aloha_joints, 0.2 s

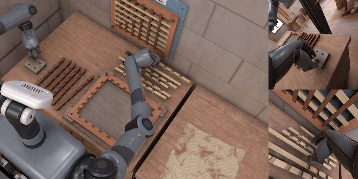R joints 60 10 -54 51 29 -63 51, 726 2 925, -9 -1 -100, 100 2 -9, 50, tips 17 13 123, 27 80 125, 6 80 125, -13 40 66. L joints 26 81 -36 77 118 -96 -121, 422 502 939, 0 0 -100, 47 88 0, 18, tips 17 -29 123, 25 -64 124, 6 -64 125, -13 -40 66. Torso joints 737. Base. Camera -75 -387 2264, 43 24 -87, 59 -81 7
[0.448, 1.416, -0.635, 1.339, 2.065, -1.679, -2.114, 0.19, 0.017, -0.029, 0.123, 0.025, -0.064, 0.124, 0.006, -0.064, 0.125, -0.013, -0.040, 0.066, 1.047, 0.176, -0.944, 0.890, 0.514, -1.099, 0.893, 0.52, 0.017, 0.013, 0.123, 0.027, 0.080, 0.125, 0.006, 0.080, 0.125, -0.013, 0.040, 0.066, 0.737, 0.000, 0.000, 0.000]

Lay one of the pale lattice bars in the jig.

[0.445, 1.399, -0.641, 1.328, 2.051, -1.674, -2.128, 0.19, 0.017, -0.029, 0.123, 0.025, -0.065, 0.124, 0.006, -0.065, 0.125, -0.013, -0.040, 0.067, 1.048, 0.176, -0.944, 0.889, 0.514, -1.098, 0.893, 0.52, 0.016, 0.013, 0.123, 0.026, 0.080, 0.125, 0.006, 0.080, 0.125, -0.013, 0.040, 0.066, 0.737, 0.000, 0.000, 0.000]
